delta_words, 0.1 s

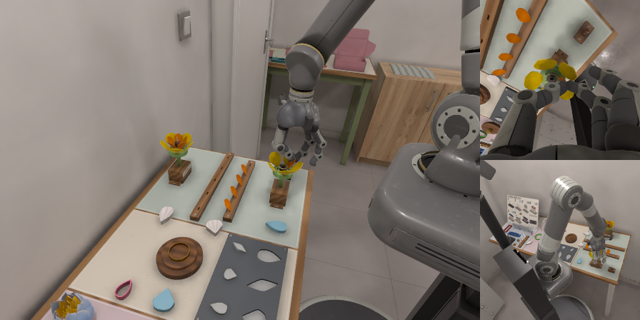R 167 447 679, 0 100 0, 95 0 32, 0, tips 0 2 169, 30 60 178, 0 21 176, -30 60 178. Camera 602, 3 57 82, 100 -5 0

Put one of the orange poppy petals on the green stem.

R left 1 down 4 tipaway 0t500507496i500500500m500488496r500500500
